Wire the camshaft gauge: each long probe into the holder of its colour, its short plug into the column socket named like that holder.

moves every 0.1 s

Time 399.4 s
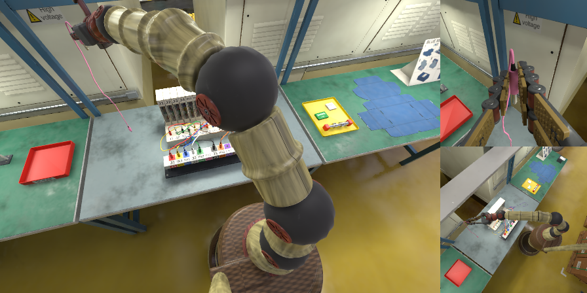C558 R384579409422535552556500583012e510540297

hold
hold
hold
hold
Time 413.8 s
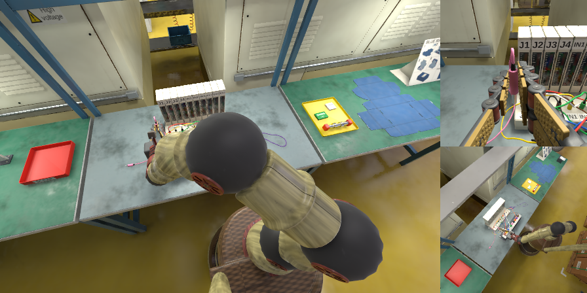C558 R434658372472530591596499529012e507551280

R500512503514481506500
R499508502509486506500
R499502501505492504500
hold
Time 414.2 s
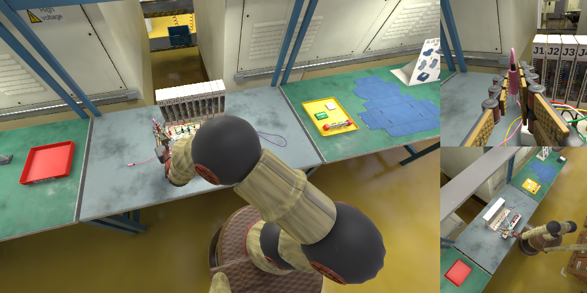C558 R434662373452514587588500548012e507560285

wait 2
R502498499
Re521519486
R501499500
R501498500
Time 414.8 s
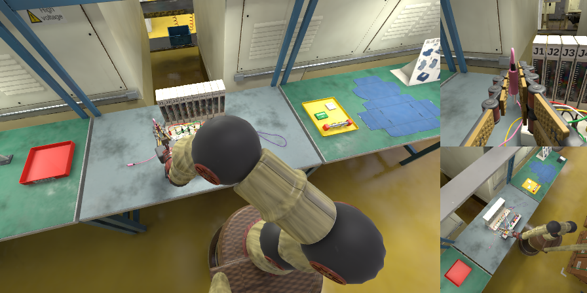C558 R434662373452514587588500548012e507560286

hold
hold
hold
B501498500
B506489500
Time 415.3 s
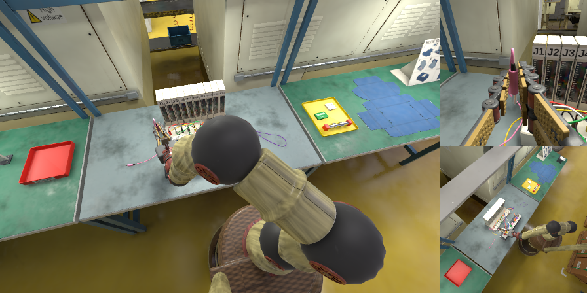C558 R434662373452514587588500548012e507560286

B513476500
B520463500
B525453500
B528447500
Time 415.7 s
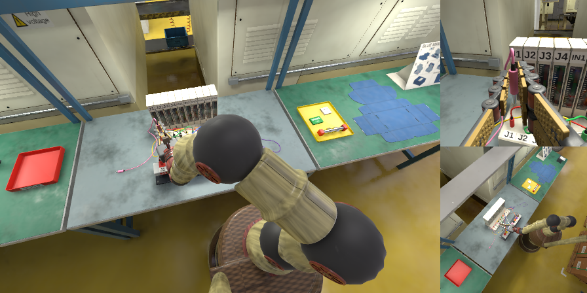C558 R435662374452514587588500548012e506559285

B529446501
B527450501
B522459500
B515471500
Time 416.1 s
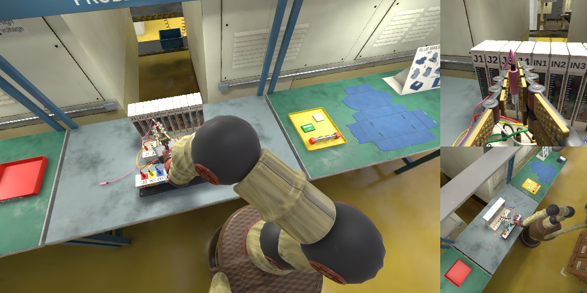C559 R433662372452514587587500548012e504560283

B508485500
hold
hold
hold
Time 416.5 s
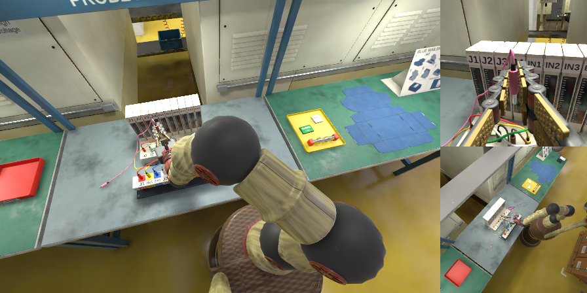C558 R433662372452513587588500548012e507560286

hold
hold
hold
hold
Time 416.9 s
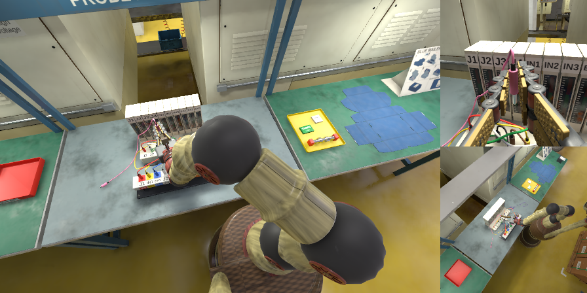C558 R434662373452514587588500548012e507560286

hold
hold
hold
R505492486497499497500
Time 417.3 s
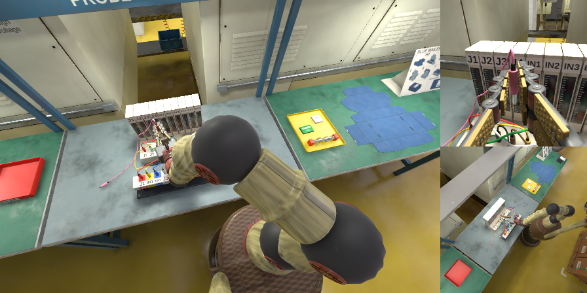C558 R434662373452514587588500548012e507560286

R510487472494497493500
R517485456490498489500
R522490449487499487500
R525492446484502487500
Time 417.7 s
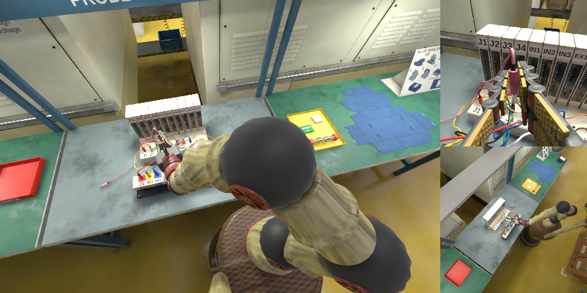C558 R440658356454533582586494551012e518547275

R528493448483504488500
R532497451484508493500
R534506457489510498500
R529526473502511505500
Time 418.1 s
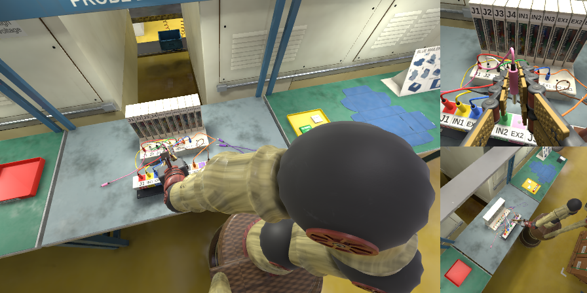C558 R452659338465551579591496542012e531537264

R520544488515510510500
R510552497522507512500
R504547499522504510500
R503535499517502508500
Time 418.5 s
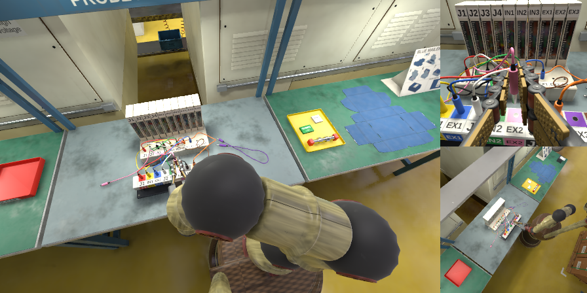C558 R456678337468522592595499533012e506558267

R505523498512501505500
R504510498506501503500
R503503499
R502499500500500500500
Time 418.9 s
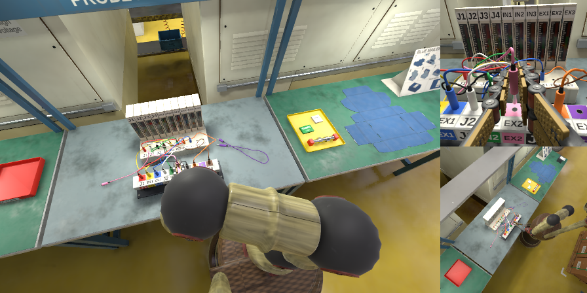C558 R457682336469513594595500532012e495570268

hold
R501499499
hold
R501500499
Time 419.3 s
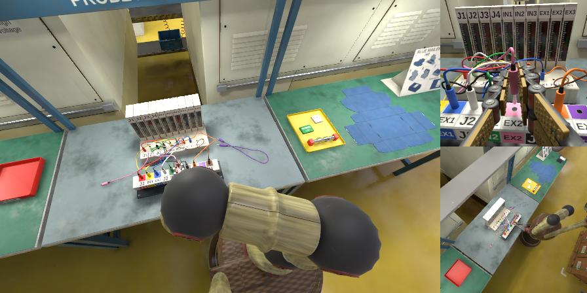C558 R457683336468514594595499532012e495570268

R502502498
R502503497501500500500
R501504496
R501504498501500501500
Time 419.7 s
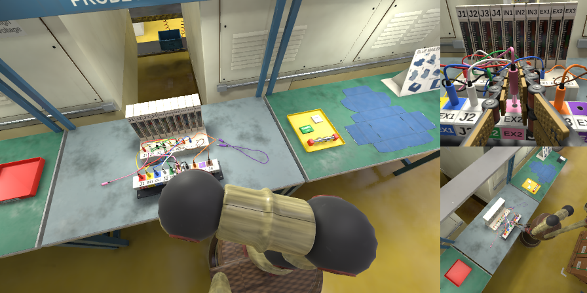C558 R457685336468513594595499532012e494572268

R501503500
R501502501
R501501501
R501502500
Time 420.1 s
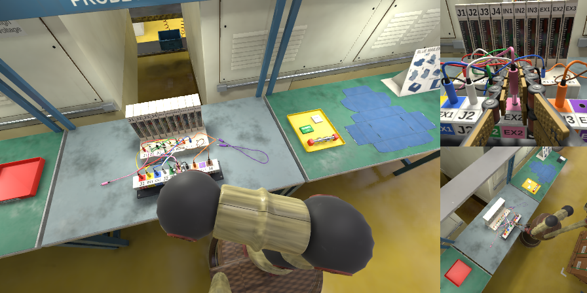C558 R457686336468512594595500532012e492574268

R501504500
R501505499
hold
R501499499500500500500
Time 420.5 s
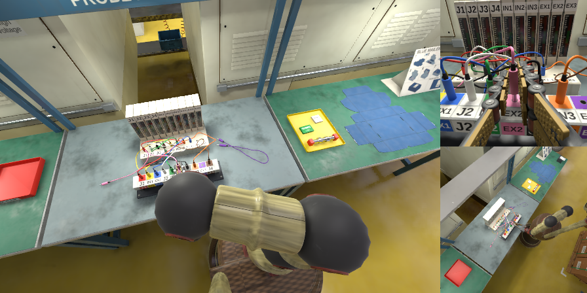C558 R457688336468512594595499532012e491576269

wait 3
R501499500
R501501500
R501504499
R501508499
R501511499
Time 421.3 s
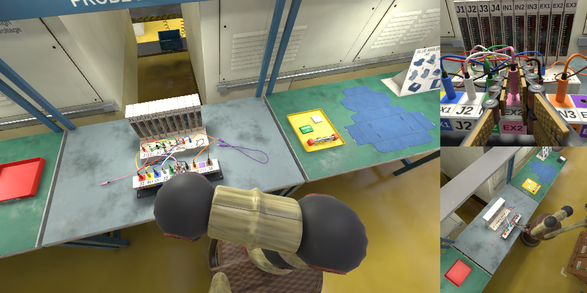C558 R456689336468511594595499532012e490578269

R501512500
R501512499
R501514500
R501510499
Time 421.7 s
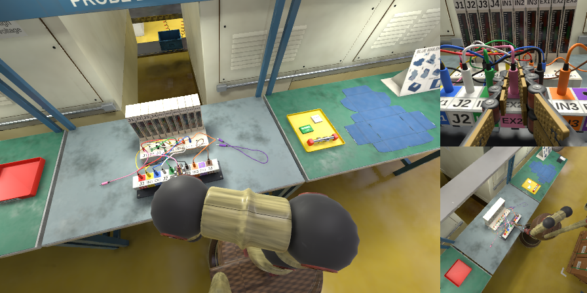C558 R456692337469510594595499532012e487582270

R501508499
hold
hold
R501503499
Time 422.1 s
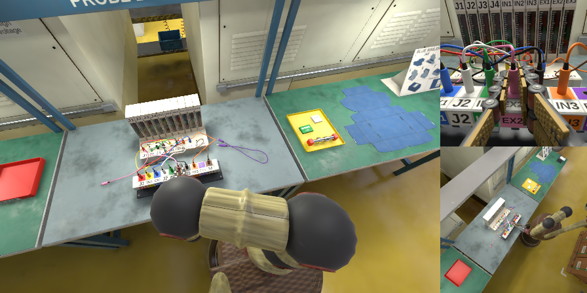C558 R456693337469509595595500532012e486583270

R501499499
R501498499
hold
hold
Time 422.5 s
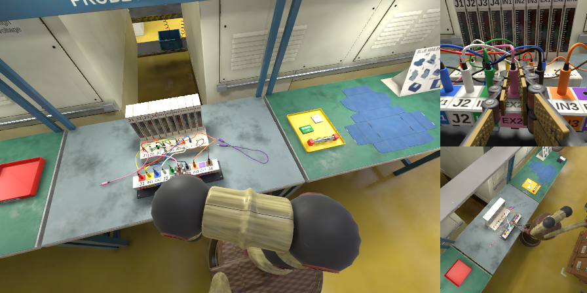C558 R457692336468511594595499532012e488581269

R501499499499500500511
hold
hold
R501498498
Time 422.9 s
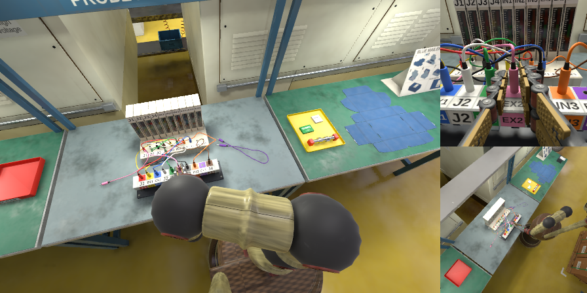C558 R457693336468512594595499532017e488581269

R503493493
R506487488
R507477485
R504468485500501500516
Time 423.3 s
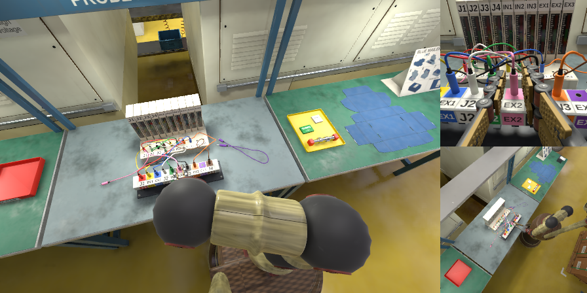C558 R458686332468512594595499532023e491576266

R496466483496508499500
R486471480491515497500
R468481474484520497500
R455490470479522498500
